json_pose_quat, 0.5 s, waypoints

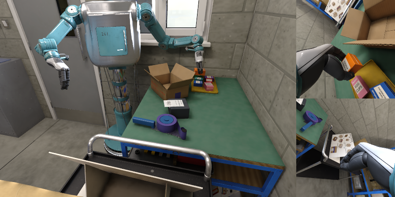R 584 -182 1092, 35 -3 -94, 66 71 22, 0, tips 15 41 124, 22 51 125, 5 50 125. L 189 617 989, -1 23 -97, -98 21 6, 45, tips 15 -16 124, 21 -75 125, 4 -76 125. Base. Camera 1303 176 1409, -87 4 -49, 7 100 -3
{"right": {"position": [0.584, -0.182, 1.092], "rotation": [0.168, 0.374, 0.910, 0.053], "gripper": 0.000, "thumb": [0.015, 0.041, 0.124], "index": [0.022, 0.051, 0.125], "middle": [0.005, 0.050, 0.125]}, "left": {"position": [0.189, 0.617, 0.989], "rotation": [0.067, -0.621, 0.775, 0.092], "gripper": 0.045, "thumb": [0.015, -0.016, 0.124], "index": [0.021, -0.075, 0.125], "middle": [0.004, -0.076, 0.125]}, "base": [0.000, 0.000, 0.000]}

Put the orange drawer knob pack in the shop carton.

{"right": {"thumb": [0.015, 0.043, 0.124], "index": [0.021, 0.048, 0.124], "middle": [0.004, 0.049, 0.125]}, "left": {"position": [0.219, 0.547, 1.063], "rotation": [0.042, -0.736, 0.664, 0.124], "gripper": 0.030, "thumb": [0.016, -0.032, 0.121], "index": [0.020, -0.065, 0.123], "middle": [0.004, -0.069, 0.123]}}
